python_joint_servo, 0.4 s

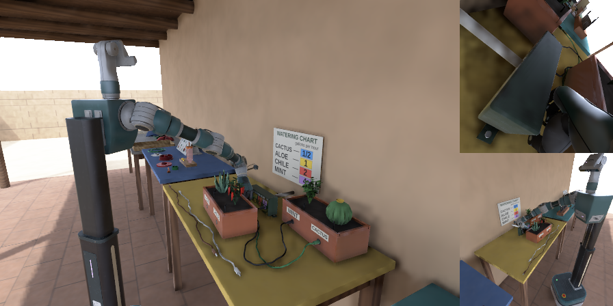R joints 59 38 -89 34 -109 84 -43, 516 -460 28, 2 13 -99, -72 -68 -10, 1, tips 17 35 106, 19 57 107, 7 45 62, -10 43 56, -22 42 51. Torso joints 892. Base. Camera -773 -872 626, 91 36 -23, 37 -93 -1
arm.servo_j([1.024, 0.659, -1.545, 0.591, -1.906, 1.473, -0.751])
arm.gripper.move(0.001)
arm.move_thumb(0.017, 0.035, 0.106)
arm.move_index(0.019, 0.057, 0.107)
arm.move_middle(0.007, 0.045, 0.062)
arm.move_ring(-0.010, 0.043, 0.056)
arm.move_little(-0.022, 0.042, 0.051)
torso.move(0.892)
base.move(0.000, 0.000, 0.000)

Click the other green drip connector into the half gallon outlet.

arm.servo_j([1.027, 0.644, -1.543, 0.553, -1.904, 1.471, -0.774])
arm.gripper.move(0.000)
arm.move_thumb(0.021, 0.049, 0.099)
arm.move_index(0.022, 0.044, 0.098)
arm.move_ring(-0.010, 0.043, 0.055)
arm.move_little(-0.021, 0.042, 0.051)
base.move(0.000, 0.000, -0.001)
